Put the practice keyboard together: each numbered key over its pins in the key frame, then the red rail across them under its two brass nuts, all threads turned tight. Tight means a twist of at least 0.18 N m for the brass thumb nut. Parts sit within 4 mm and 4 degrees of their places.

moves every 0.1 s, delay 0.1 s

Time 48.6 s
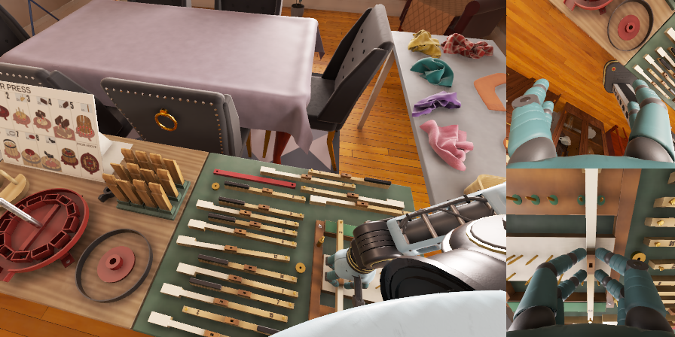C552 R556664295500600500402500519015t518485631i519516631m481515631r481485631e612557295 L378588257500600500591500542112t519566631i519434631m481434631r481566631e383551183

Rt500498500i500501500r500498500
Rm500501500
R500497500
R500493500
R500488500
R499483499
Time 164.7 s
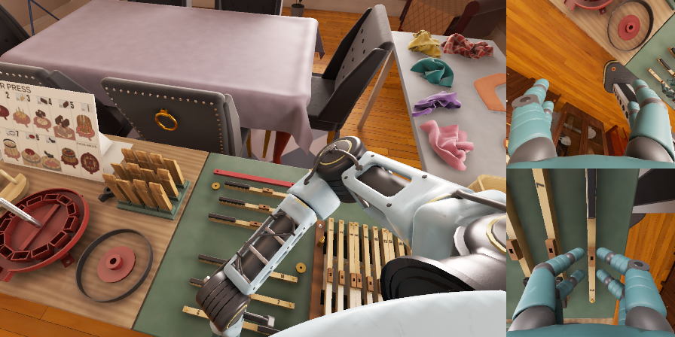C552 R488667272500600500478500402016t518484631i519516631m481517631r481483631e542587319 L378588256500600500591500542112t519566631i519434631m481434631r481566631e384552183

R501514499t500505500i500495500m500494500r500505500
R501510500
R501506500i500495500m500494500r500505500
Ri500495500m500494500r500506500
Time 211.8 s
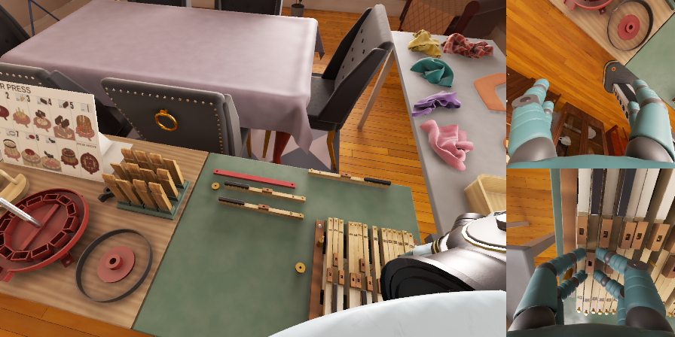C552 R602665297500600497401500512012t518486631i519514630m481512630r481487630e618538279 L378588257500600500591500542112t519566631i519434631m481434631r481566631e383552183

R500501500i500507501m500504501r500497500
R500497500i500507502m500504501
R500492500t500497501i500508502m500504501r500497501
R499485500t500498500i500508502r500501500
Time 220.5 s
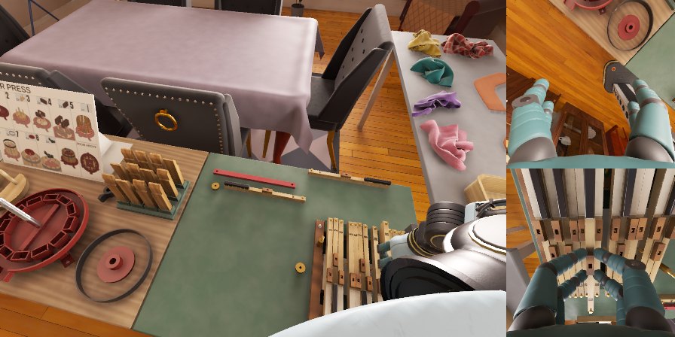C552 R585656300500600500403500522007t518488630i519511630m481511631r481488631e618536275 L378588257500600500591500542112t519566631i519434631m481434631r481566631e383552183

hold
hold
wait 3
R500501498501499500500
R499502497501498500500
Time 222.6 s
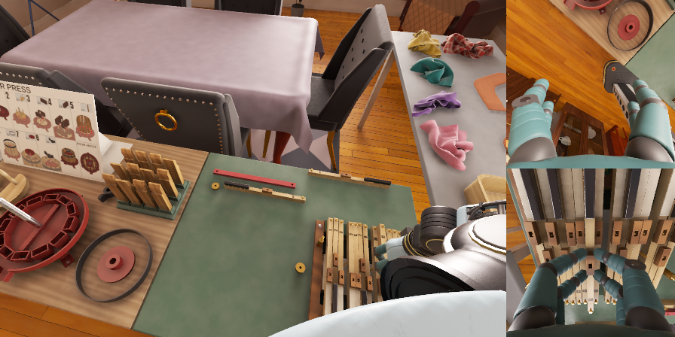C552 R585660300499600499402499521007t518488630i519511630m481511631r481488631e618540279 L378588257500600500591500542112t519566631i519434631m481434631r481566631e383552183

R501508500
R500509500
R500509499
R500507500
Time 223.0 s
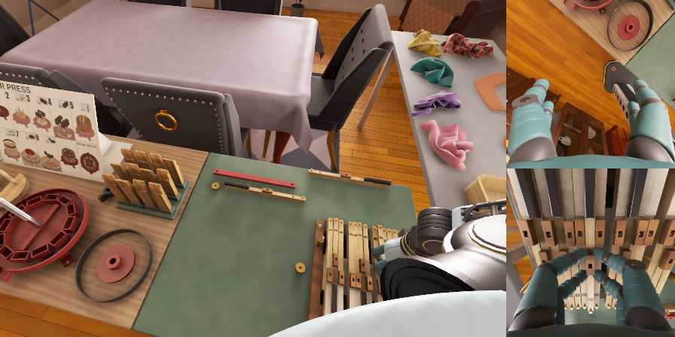C552 R585663300499600499402499520007t518488630i519511630m481511631r481488631e618542281 L378588257500600500591500542112t519566631i519434631m481434631r481566631e383552183

R500505500
hold
R500502499500501501500
hold
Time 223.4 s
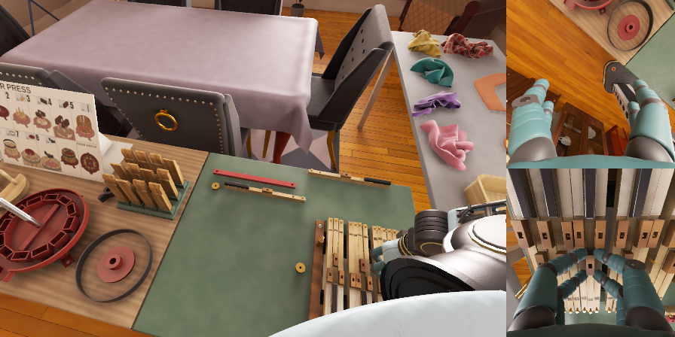C551 R585664300499600500402499521007t519488630i519511630m481510631r481488630e618543282 L378588257500600500591500542112t519566631i519434631m481434631r481566631e383552183

hold
hold
Rt500503499i500494498m500493497r500507497
Rt500501499i500498499m500498499r500502499
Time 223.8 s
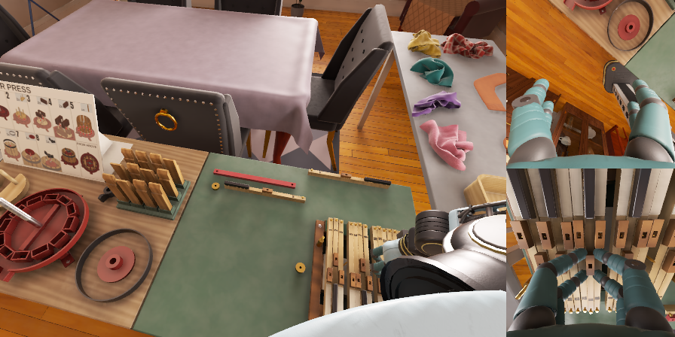C551 R585664300499600500402499521007t519488630i519511630m481510631r481489630e618543282 L378588257500600500591500542112t519566631i519434631m481434631r481566631e383552183

Rt500499500i500501500m500501500r500499500
Rt500497500i500503500m500503500r500497500
hold
hold
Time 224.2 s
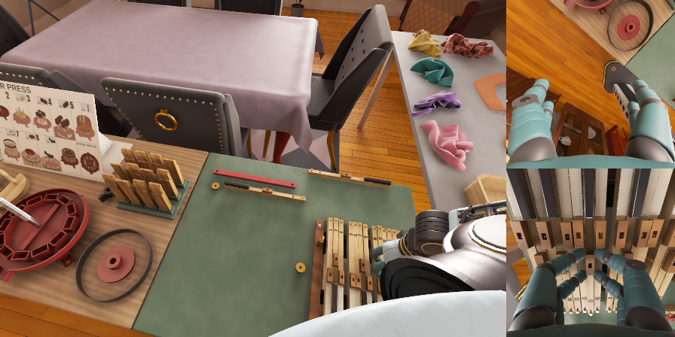C552 R585665300498600500402499521011t519486630i519513630m481512630r481487630e618543282 L378588257500600500591500542112t519566631i519434631m481434631r481566631e383552183

R501501499
R501497499i500502500m500503501r500498501
R501492499
R499484500m500504501r500498501
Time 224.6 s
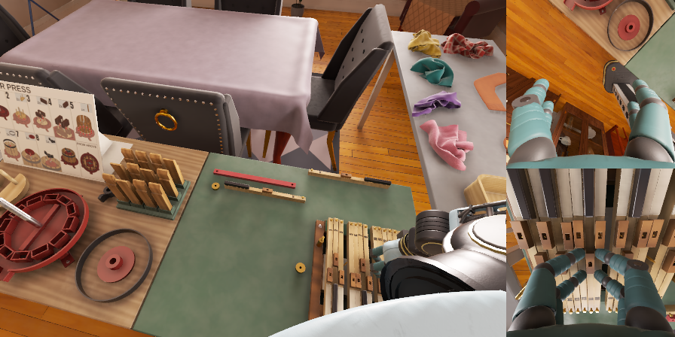C552 R585663300498600499402499521014t519485630i519515630m481514631r481485630e618542281 L378588257500600500591500542112t519566631i519434631m481434631r481566631e383552183

R496479503i500501500e502488486
R485478512500504500500e501496492
R472481525500509500500t500499501i500501501r500499500e500506504
R457488538500517500500e497522521
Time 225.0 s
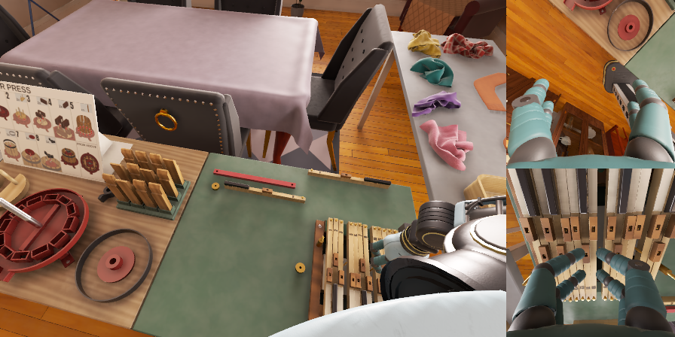C551 R580657304499600499403499525015t519484630i519516631m481516631r481485631e618540279 L378588257500600500591500542112t519566631i519434631m481434631r481566631e383552183

R449494547500525500500r500499500
R445498551500531499500
R445499550500535499500
R446499548501537500500
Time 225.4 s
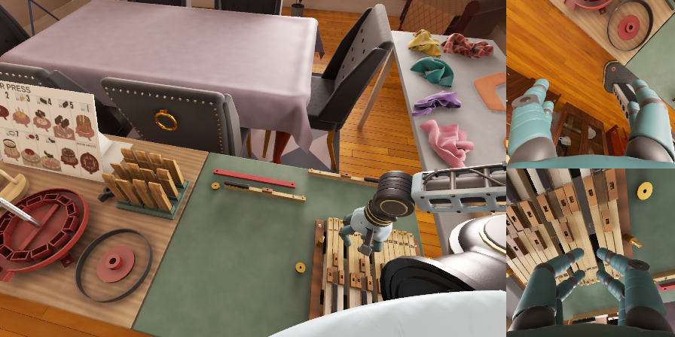C552 R560655322500600499420500560016t519484631i519516631m481516631r481484631e614551292 L378587257500600500591500542112t519566631i519434631m481434631r481566631e383552183

R448499546501538500500
R449499545501539500500
R449499545501540500500
R449499546501540500500e459519540
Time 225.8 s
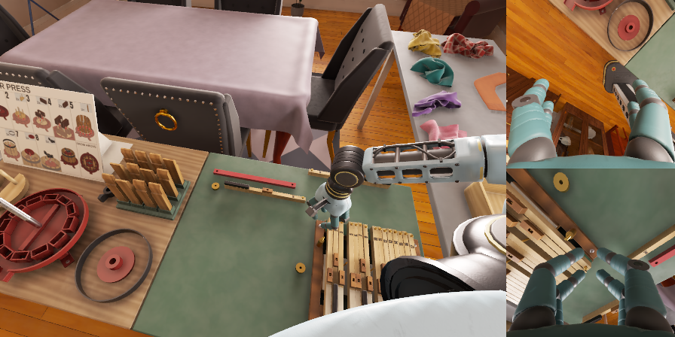C552 R542655338500600499456500590016t519484631i519516631m481516631r481484631e604561307 L378587256500600500591500542112t519566631i519434631m481434631r481566631e383552183

R449499546501539500500e456517537
R448499547501537500500
R447501547501535500500
R450506545501531500500
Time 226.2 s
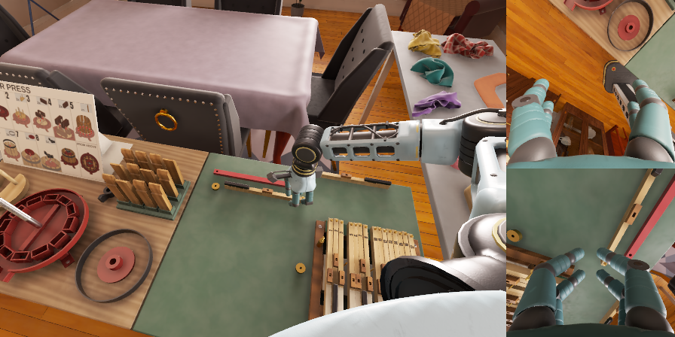C552 R524656354500600499498501600016t519484631i519516631m481516631r481484631e587568319 L378588256500600500591500542112t519566631i519434631m481434631r481566631e384552182

R456513540501525500500
R467521530501518500500
R478526520502512500500
R490525510502507500500
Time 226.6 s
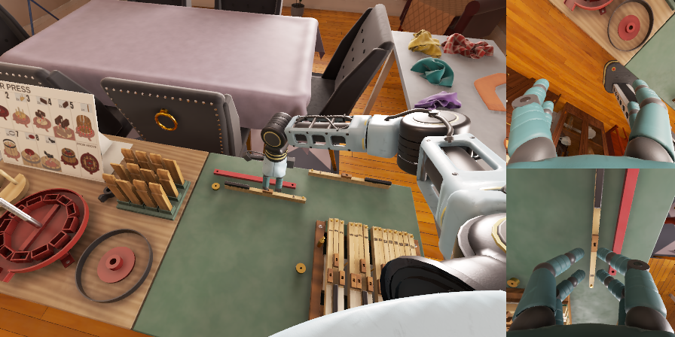C552 R513661364500600499519501598016t519484631i519516631m481516631r481484631e570575324 L378588256500600500591500542112t519566631i519434631m481434631r481566631e384552182

R498520504
hold
R502505500
hold
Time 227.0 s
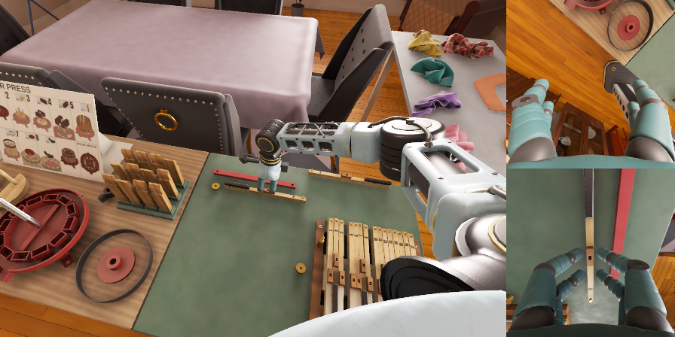C552 R512666365500600500521500598016t519484631i519516631m481516631r481484631e567577324 L378588256500600500591500542112t519566631i519434631m481434631r481566631e384552182

hold
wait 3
R502500499
R502499499
hold
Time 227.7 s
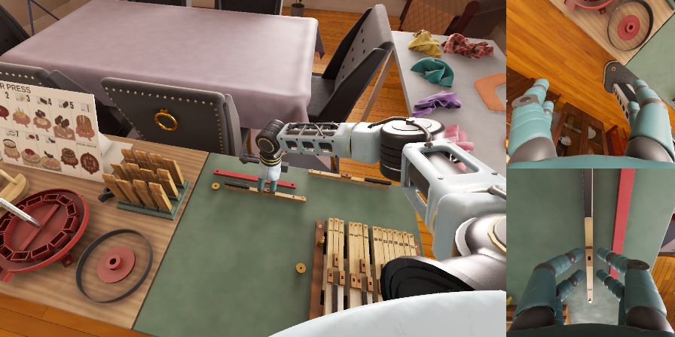C552 R512666365500600500521500598016t519484631i519516631m481516631r481484631e567577324 L378588256500600500591500542112t519566631i519434631m481434631r481566631e384552182

hold
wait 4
R501506498
R500512498
R500515497
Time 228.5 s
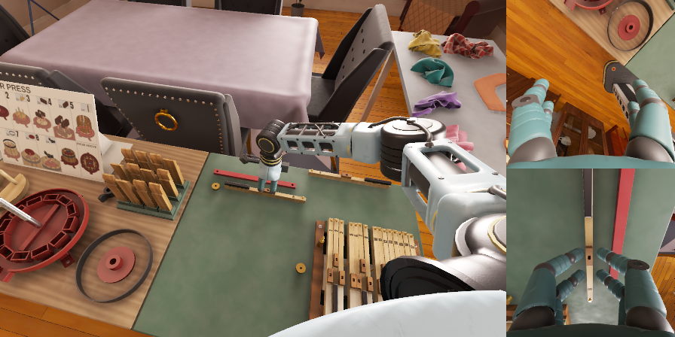C552 R512668365500600500521500598016t519484631i519516631m481516631r481484631e566578323 L378588256500600500591500542112t519566631i519434631m481434631r481566631e384552182

R500514498t500505500i500494500m500495500r500504500
R501510499
R501506500t500505500m500495500r500504500
Rt500503500m500495500r500504500
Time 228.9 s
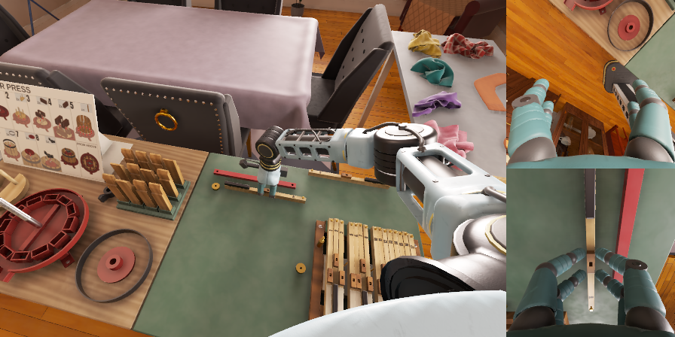C552 R512672365500600500521500598009t519487632i519512632m481513631r481487631e565580323 L378588256500600500591500542112t519566631i519434631m481434631r481566631e384552182

Rt500500499i500499500m500499500r500505501
Rt500504498i500494497m500495498r500504498
Rt500507497i500488495m500491496r500508496
R501500499t500506498i500491496m500492496r500505496
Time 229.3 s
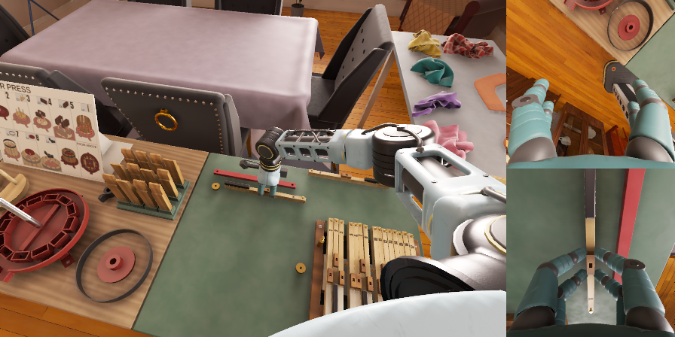C552 R512672365500600500521500598007t519488631i519512631m481511631r481488631e564580323 L378588256500600500591500542112t519566631i519434631m481434631r481566631e384552182

R501498499i500492497m500493497
R501491499m500494498r500505498
R502481499r500506498e507489504
R504467497500497500500e515481505
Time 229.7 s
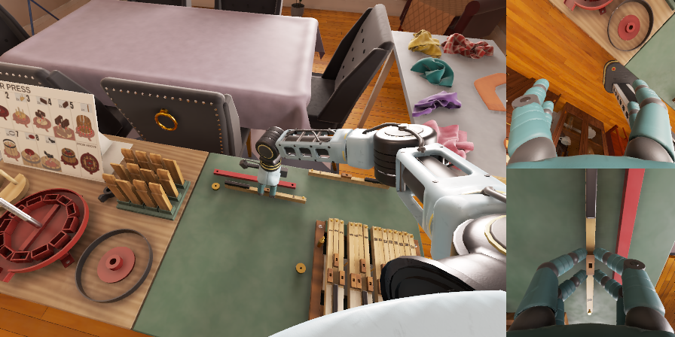C552 R512669365500600501521499598007t519488631i519512631m481511631r481488630e566579323 L378588256500600500591500542112t519566631i519434631m481434631r481566631e384552182

R508455492500492500500
R519449481499484500500
R531452470499477500500t500506498i500490496m500493497r500508497
R542466459499471500500i500489496m500492497r500509497
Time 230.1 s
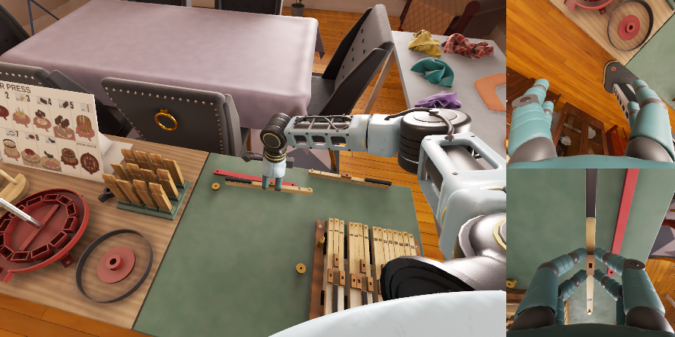C552 R517654360500600501506499600007t519488631i519512631m481511631r481488630e578570323 L378588256500600500591500542112t519566631i519434631m481434631r481566631e384552182

R548481453499467500500t500507498
R551493451499465500500
R551498451499463500500
R550500452499463500500m500491496
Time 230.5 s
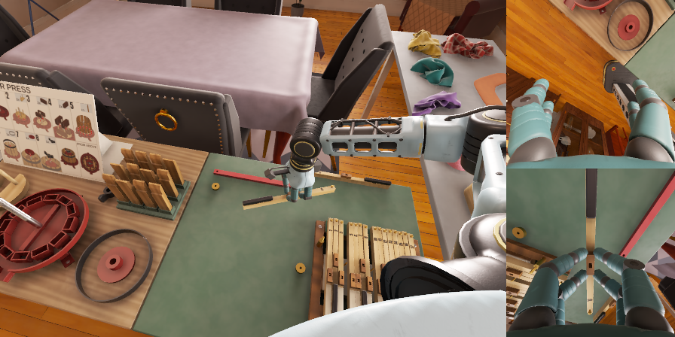C552 R533650344500600501466499594007t519489631i519512632m481511631r481488631e597563313 L378588256500600500591500542112t519566631i519434631m481434631r481566631e383552182

R549500452499462499500
R549500452499462499500
R550500451499462499500
R550500451499463500500
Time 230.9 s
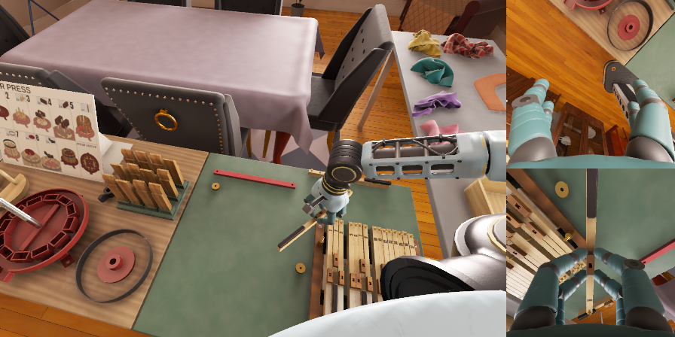C552 R552650326500600501425499566007t519489631i519512632m481510631r481488631e610556299 L378588256500600500591500542112t519566631i519434631m481434631r481566631e383552182

R551500450499465500500
R549500452499468500500e520471451
R546501455499473499500
R540503460499479499500
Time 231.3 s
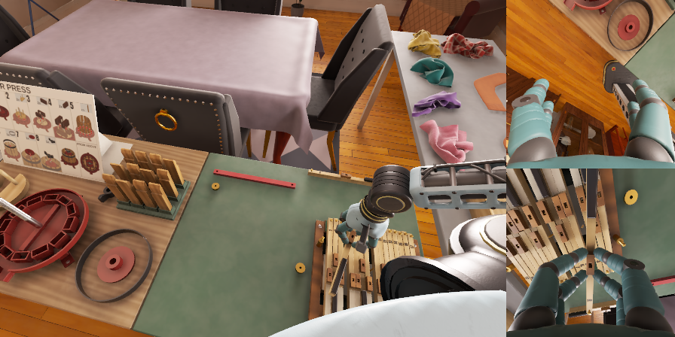C552 R567650312500600501407499538007t519489631i519512632m481510631r481488631e618545283 L378588257500600500591500542112t519566631i519434631m481434631r481566631e383552183

R534506465499484499500
R527510474500489500500
R519513481500493500500
R511513489t500505498i500490496m500494498r500507497
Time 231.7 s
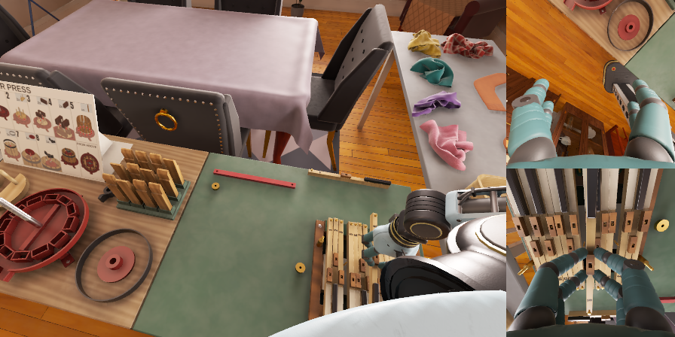C552 R578653302500600501402500522007t519489631i519512632m481510631r481488631e619539276 L378588257500600500591500542112t519566631i519434631m481434631r481566631e383552183

R506510494t500504498i500491496m500495498r500506497
R502506498r500506498
hold
hold
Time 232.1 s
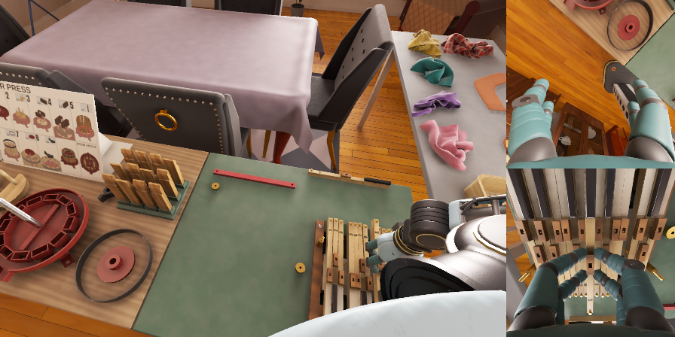C552 R578656301500600500402500522007t519488631i519511631m481511631r481488631e619540277 L378588257500600500591500542112t519566631i519434631m481434631r481566631e383552183

hold
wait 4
R499500500
hold
hold
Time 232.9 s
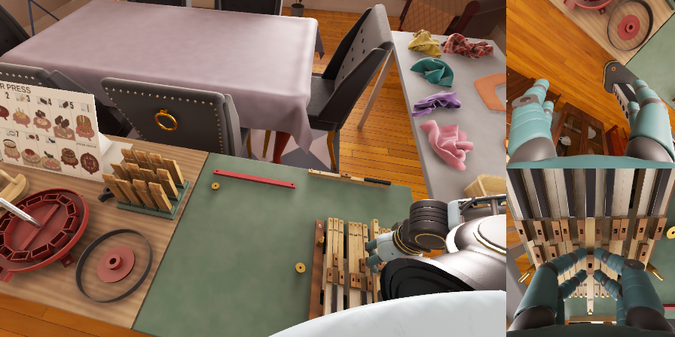C552 R578656301500600500402500522007t519488631i519511631m481511631r481488631e619540277 L378588257500600500591500542112t519566631i519434631m481434631r481566631e383552183

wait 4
R501500498499499500500
R501502497499498501500
R500503498
R500505498
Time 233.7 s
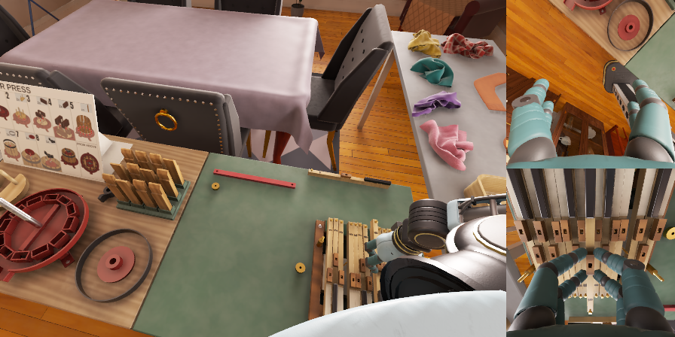C552 R578656301499600500402499520007t519488631i519511631m481511631r481488631e618540278 L378588257500600500591500542112t519566631i519434631m481434631r481566631e383552183

R500505499
R500505499
hold
hold
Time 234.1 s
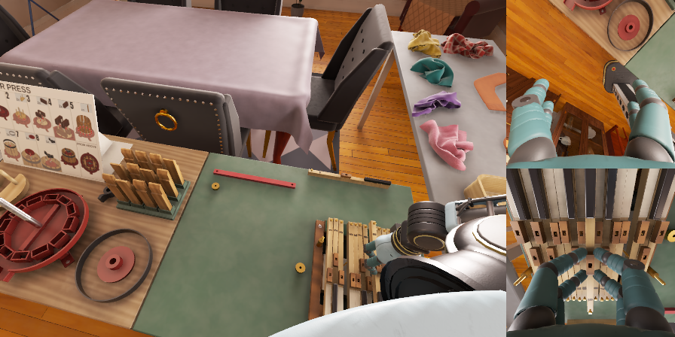C552 R578658301499600500402499520007t519488631i519511631m481511631r481488631e618542279 L378588257500600500591500542112t519566631i519434631m481434631r481566631e383552183

hold
R501497500
R501495501499500500500
hold
hold
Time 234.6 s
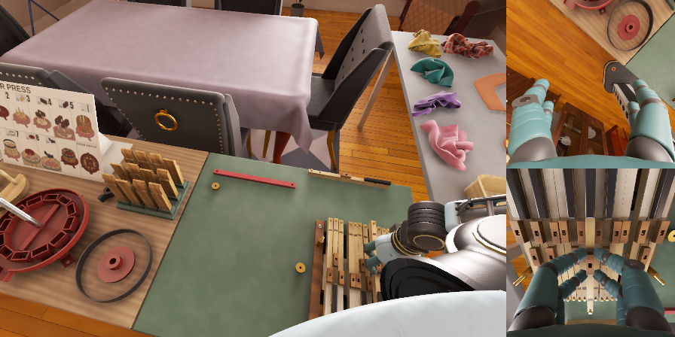C552 R578657301499600499402499520007t519488631i519511631m481511631r481488631e618541278 L378588257500600500591500542112t519566631i519434631m481434631r481566631e383552183

R500502500
R500504499
R500506499
R501505499
